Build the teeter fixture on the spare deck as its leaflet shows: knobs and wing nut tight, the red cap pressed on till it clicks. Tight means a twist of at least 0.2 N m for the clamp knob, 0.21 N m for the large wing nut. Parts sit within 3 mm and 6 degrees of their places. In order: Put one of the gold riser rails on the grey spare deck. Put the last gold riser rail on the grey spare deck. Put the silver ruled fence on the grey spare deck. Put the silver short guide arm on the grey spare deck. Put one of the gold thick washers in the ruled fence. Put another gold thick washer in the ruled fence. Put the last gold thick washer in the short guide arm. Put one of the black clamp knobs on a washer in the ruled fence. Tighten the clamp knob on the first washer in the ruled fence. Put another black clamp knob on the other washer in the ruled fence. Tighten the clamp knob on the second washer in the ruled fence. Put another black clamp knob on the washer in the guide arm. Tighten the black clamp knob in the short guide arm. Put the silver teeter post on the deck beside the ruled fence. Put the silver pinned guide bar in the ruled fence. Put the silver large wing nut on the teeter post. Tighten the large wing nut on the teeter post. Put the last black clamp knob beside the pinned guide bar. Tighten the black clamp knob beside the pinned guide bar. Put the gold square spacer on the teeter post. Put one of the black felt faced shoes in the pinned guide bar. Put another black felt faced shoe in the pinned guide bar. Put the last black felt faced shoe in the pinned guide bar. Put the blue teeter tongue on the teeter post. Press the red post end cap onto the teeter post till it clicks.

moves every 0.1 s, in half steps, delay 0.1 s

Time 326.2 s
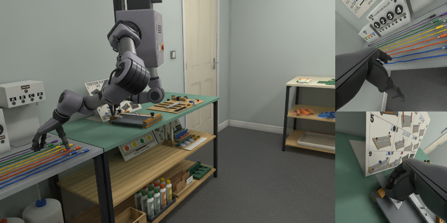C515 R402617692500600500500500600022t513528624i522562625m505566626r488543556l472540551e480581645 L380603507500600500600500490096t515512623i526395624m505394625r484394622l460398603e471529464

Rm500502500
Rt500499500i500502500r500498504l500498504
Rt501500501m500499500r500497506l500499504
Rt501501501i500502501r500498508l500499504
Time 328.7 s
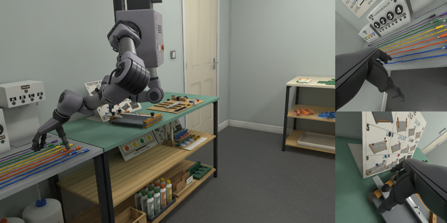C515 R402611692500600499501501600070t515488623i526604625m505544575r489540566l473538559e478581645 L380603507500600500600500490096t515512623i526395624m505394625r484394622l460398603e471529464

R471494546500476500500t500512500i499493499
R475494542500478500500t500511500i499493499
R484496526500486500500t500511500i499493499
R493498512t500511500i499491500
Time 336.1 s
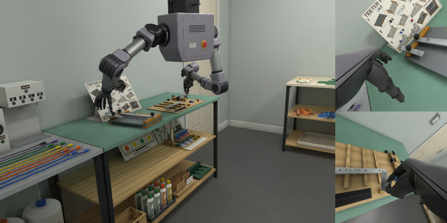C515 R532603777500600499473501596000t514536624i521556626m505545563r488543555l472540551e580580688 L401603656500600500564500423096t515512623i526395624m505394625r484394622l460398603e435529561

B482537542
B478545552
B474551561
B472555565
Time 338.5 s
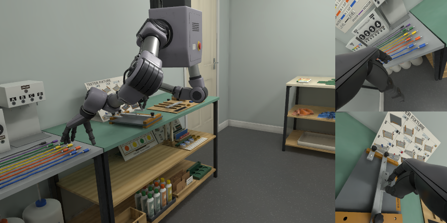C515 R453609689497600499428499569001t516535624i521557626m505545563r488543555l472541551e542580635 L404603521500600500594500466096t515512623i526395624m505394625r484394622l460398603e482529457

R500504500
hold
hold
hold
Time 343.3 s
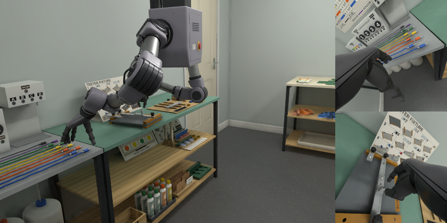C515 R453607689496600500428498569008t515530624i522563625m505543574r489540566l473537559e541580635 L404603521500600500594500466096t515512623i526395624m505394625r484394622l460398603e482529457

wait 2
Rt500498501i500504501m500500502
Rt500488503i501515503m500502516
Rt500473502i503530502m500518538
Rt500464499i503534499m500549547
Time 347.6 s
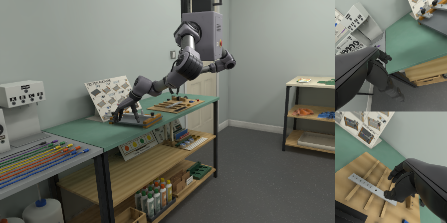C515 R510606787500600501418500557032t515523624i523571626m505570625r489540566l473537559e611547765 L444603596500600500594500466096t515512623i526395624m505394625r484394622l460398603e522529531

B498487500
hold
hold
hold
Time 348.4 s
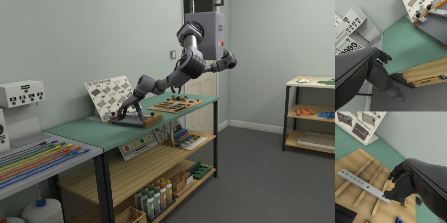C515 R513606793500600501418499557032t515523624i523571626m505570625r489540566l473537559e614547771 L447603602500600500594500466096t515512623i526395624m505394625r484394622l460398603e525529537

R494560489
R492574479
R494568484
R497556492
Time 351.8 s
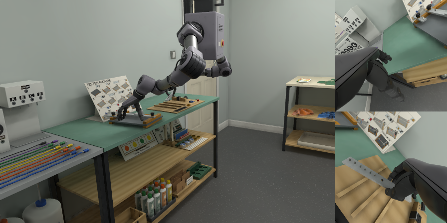C515 R500609789500600502402500519018t515530624i522563625m505563624r489540559l473537554e603559766 L447603602500600500594500466096t515512623i526395624m505394625r484394622l460398603e525529537

R471488501497428501500
R483496499497428501500r500501499l500501499
R494498499499428502500
R506498501499430502500
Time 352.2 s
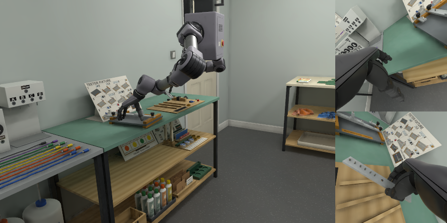C515 R494606788500600501406500466018t515530624i522563625m505563624r488541557l473539552e595554779 L447603602500600500594500466096t515512623i526395624m505394625r484394622l460398603e525529537

R517498501498428499500r500501499l500501499
R530498502498428499500
R539500502498430499500
R553500504498428499500
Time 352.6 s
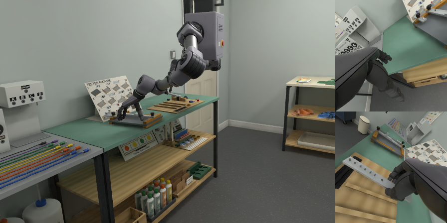C515 R497606788499600501435500424018t515530624i522563625m505563624r488542556l472540551e588552784 L447603602500600500594500466096t515512623i526395624m505394625r484394622l460398603e525529537

R562500503498428499500
R566500503500436500500
R565500502501444498500
R558500501499454497500
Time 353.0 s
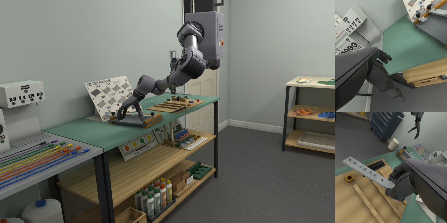C515 R509606789498600500481500402018t515530624i522563625m505563624r488543556l472540551e587549786 L447603602500600500594500466096t515512623i526395624m505394625r484394622l460398603e525529537

R545500502499466497500
R525500502499480497500
hold
R500500500500500500500
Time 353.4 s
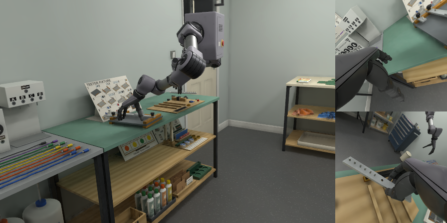C515 R519606789499600500507500400018t515530624i522563625m505563624r488543556l472540551e589546788 L448603602500600500594500466096t515512623i526395624m505394625r484394622l460398603e525529537

hold
hold
hold
B501501505
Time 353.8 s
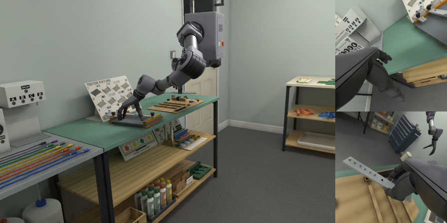C515 R519606789499600500507500400018t515530624i522563625m505563624r488543556l472540551e589546788 L447603602500600500594500466096t515512623i526395624m505394625r484394622l460398603e525529537

B501501513
B502500523
R500498500 B503500532
B504500541
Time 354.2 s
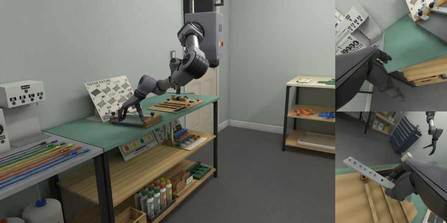C515 R514606787499600500511500401018t515530624i522563625m505563624r488543556l472540551e584546789 L449603598500600500595500469096t515512623i526395624m505394625r484394622l460398603e529529536

B505501550
B506501556
B507501564
B507501570
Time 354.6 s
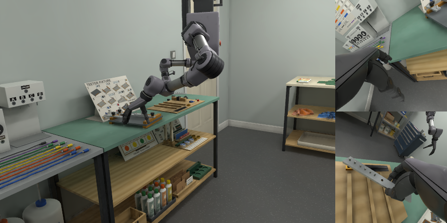C515 R495606781499600499525500403018t515530624i522563625m505563624r488543556l472540551e564546792 L458603584500600500599500483096t515512623i526395624m505394625r484394622l460398603e546529534

B507501573
B507501576
B508501578
B508501582
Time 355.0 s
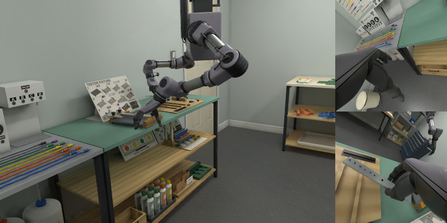C515 R469606765499600499545500411018t515530624i522563625m505563624r488543556l472540551e533546791 L475603565500600500600500505096t515512623i526395624m505394625r484394622l460398603e572529535

B508502581
B508502579
B508501579
B507501575
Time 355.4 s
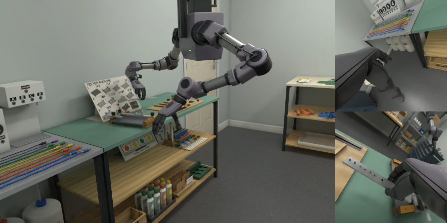C515 R443606741500600499566500425018t515530624i522563625m505563624r488543556l472540551e500546782 L499603548500600500596500529096t515512623i526395624m505394625r484394622l460398603e600529544

B507501571
B507501566
B506501560
B505501552
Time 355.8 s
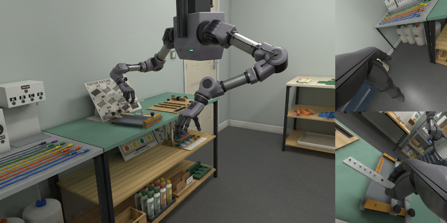C515 R427606716500600499580500441018t515530624i522563625m505563624r488543556l472540551e473546768 L522603539500600500587500549096t515512623i526395624m505394625r484394622l460398603e622529556

B504500545
B504500536
B503500527
B502501517
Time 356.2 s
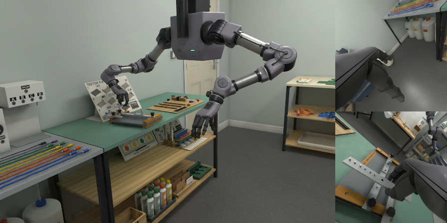C515 R419606698500600499588500452018t515530624i522563625m505563624r488543556l472540551e458546756 L538603536500600500580500561096t515512623i526395624m505394625r484394622l460398603e634529567

B500500508
hold
hold
hold
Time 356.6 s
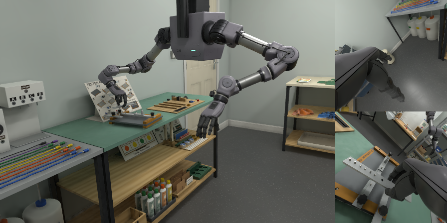C515 R418606693500600499589500455018t515530624i522563625m505563624r488543556l472540551e454546753 L542603536500600500578500563096t515512623i526395624m505394625r484394622l460398603e637529570

hold
hold
R504518506505498498500
R508534512510496493500
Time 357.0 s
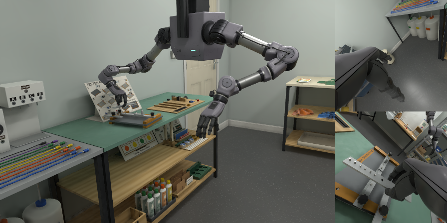C515 R418606694500600499589500455018t515530624i522563625m505563624r488543556l472540551e454546753 L542603536500600500578500563096t515512623i526395624m505394625r484394622l460398603e637529570

R509538508510498493500
R506530507508498497500
R502522505
R502516501
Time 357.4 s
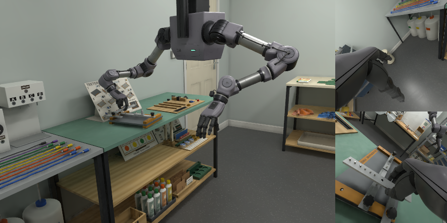C515 R419613696503600505590499457018t515530624i522563625m505563624r488543556l472540551e458554748 L542603536500600500578500563096t515512623i526395624m505394625r484394622l460398603e637529570

R500510500
hold
hold
hold
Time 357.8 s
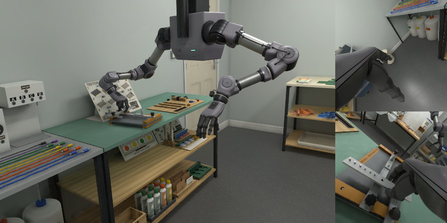C515 R419615696503600505590499457018t515530624i522563625m505563624r488543556l472540551e459556746 L542603536500600500578500563096t515512623i526395624m505394625r484394622l460398603e637529570

hold
Rt505529489i499483494m500488496
R499500502501500498500
R499502502
R500506500
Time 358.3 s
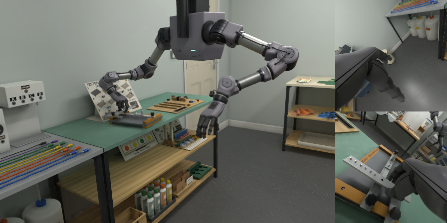C515 R419616696504600506590499457018t516530624i522563625m505563625r488543556l472540551e459556746 L542603536500600500578500563096t515512623i526395624m505394625r484394622l460398603e637529570

R500510500
R500510500t503527489
R500508500
hold
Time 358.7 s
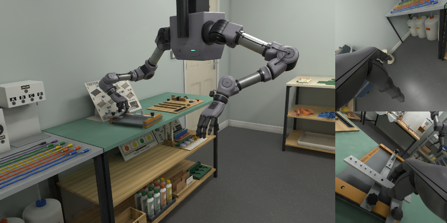C515 R419618696504600506590499457018t516530624i522563625m505563625r488543556l472540551e459557745 L542603536500600500578500563096t515512623i526395624m505394625r484394622l460398603e637529570

R500504500
R499508502
R500512500
R500512500t504526490i499484494m500489495
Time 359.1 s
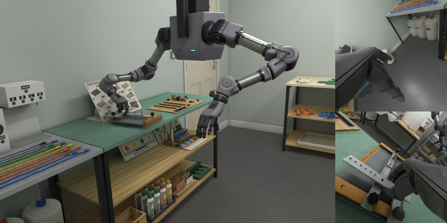C515 R419619696504600506590499457018t515530624i522563625m505563625r488543556l472540551e460558744 L542603536500600500578500563096t515512623i526395624m505394625r484394622l460398603e637529570

R500510500
R500508500
hold
Rt503527489
hold
hold
R500500500
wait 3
R500500500
hold
hold
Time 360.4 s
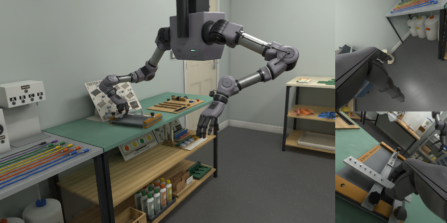C515 R419621696504600506590499457018t515530624i522563625m505563625r488543556l472540551e460560742 L542603536500600500578500563096t515512623i526395624m505394625r484394622l460398603e637529570

hold
Rt502522493i499487496m500491497
Rt501507498i500496499m500497499
Rt500499500i500501500m500501500
hold
Ri500501500m500501500
Rt500499500m500501500
Rt500497500i500503500m500503500
Rt500495500i501505500m500506500r500499503l500499502
Rm500504500r500498506l500499504
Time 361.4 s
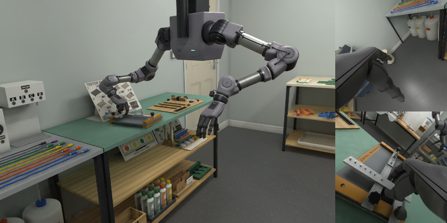C515 R419621696504600506590499457024t515527624i522566626m505566625r488543556l472540551e460560742 L542603536500600500578500563096t515512623i526395624m505394625r484394622l460398603e637529570

Rt500498500r500498508l500499504
R500496500l500499505
R500480500r500500504l500499504
R500460500l500499504
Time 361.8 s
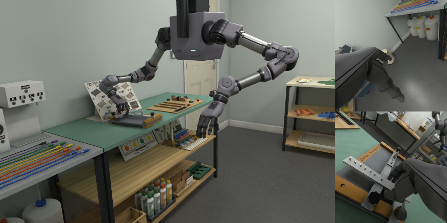C515 R419620696504600506590499457032t515523624i523570626m505570625r489540563l473539556e460559743 L542603536500600500578500563096t515512623i526395624m505394625r484394622l460398603e637529570

R499438502r500500502
R499430502
R500454500
R501484498
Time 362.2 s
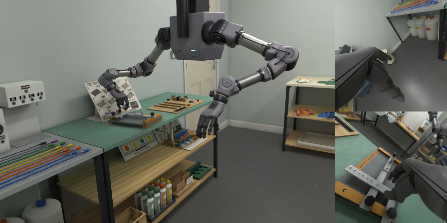C515 R419609697503600506590499457032t515523624i523570626m505570625r489540566l473538559e456551750 L542603536500600500578500563096t515512623i526395624m505394625r484394622l460398603e637529570

R503500499
hold
hold
hold
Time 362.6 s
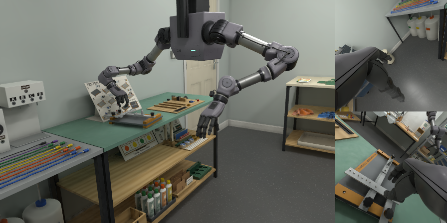C515 R419607696504600506590499457032t515523624i523570626m505570625r489540566l473538559e455549751 L542603536500600500578500563096t515512623i526395624m505394625r484394622l460398603e637529570

Rt500499500i500501500m500499500
Rt500492502i501510502m500492496
Rt499479502i502522502m500477477
Rt500471500i503529500m500476462
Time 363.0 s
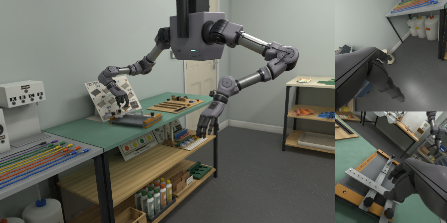C515 R419607696504600506590499457036t515519625i523576627m505565623r489540566l473538559e455549751 L542603536500600500578500563096t515512623i526395624m505394625r484394622l460398603e637529570

Rt500472497i502524497m500484460
Rm500497474
Rt500492498m500498489
Rm500499494
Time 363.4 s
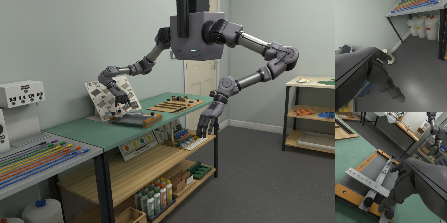C515 R419607696504600506590499457070t515489623i526604625m505545579r489540566l473538559e455549751 L542603536500600500578500563096t515512623i526395624m505394625r484394622l460398603e637529570

Rm500499496
R491498485500514500500t500503501i500497501
R474498456499538502500t500506501i499493501
R463496436497556501500t500509501i499490501
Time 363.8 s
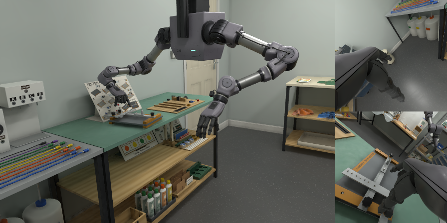C515 R418607694504600506587499450069t515489623i526603625m505544574r489540566l473538559e455549751 L542603536500600500578500563096t515512623i526395624m505394625r484394622l460398603e637529570

R461496430497566501500t500511501i499490500
R464496436499570502500t500511500i499490499
R469498445498570504500t500511500i499490500
R476500455498570504500t500511500i499490500
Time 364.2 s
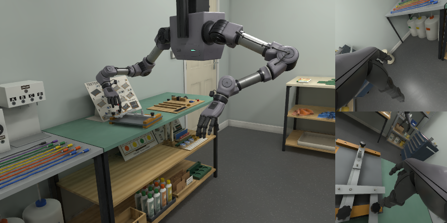C515 R410606680505600503553499415049t515502625i524589626m505544574r489540566l473538559e454552747 L542603536500600500578500563096t515512623i526395624m505394625r484394622l460398603e637529570

R484500467498570504500t500511500i499489500
R491500476498570504500t500511500i499489500
R497500486498570504500t500510500i500495500
R504500495500572504500i500496500
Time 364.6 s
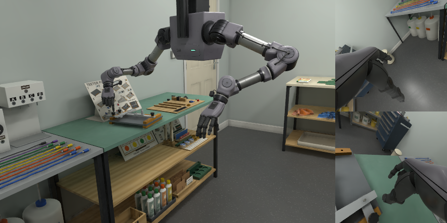C515 R406606673504600500503500400029t515515625i523576626m505544574r489540566l473538559e458551752 L542603536500600500578500563096t515512623i526395624m505394625r484394622l460398603e637529570

R511500505500570504500t500499499i500495499
R517500516500570504500t501509498i499484497m500500498r500500498l500500498
R524500526498570504500t500501500i500499500m500499500r500499500l500499500
R530500535501570503500t500506500i500497500m500500499l500500499
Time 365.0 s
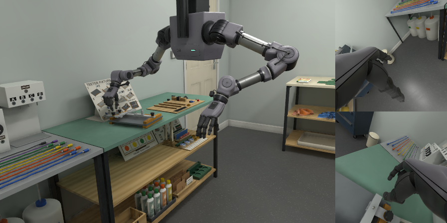C515 R409606675502600499453500412018t516522624i522566624m505544573r489540565l473538559e468550759 L542603536500600500578500563096t515512623i526395624m505394625r484394622l460398603e637529570

R535500544501568503500t500497501i501508502m500500501r500500501l500500501
R538500552501568503500
R541500557501560503500t500497500
R537500551504550502500i500501500
